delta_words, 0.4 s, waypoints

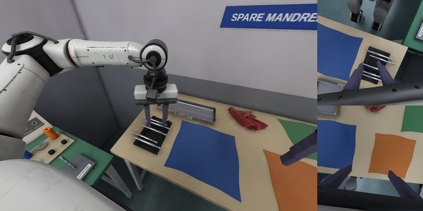R 415 301 98, 0 100 0, 91 0 -42, 128. L -8 330 282, 0 100 0, -100 0 -7, 48. Base. Head 25 40. Camera 1331, 0 64 77, 100 0 0

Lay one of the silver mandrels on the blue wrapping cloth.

L left 26 down 15 near 7 ccw 27 close 8 B500500500
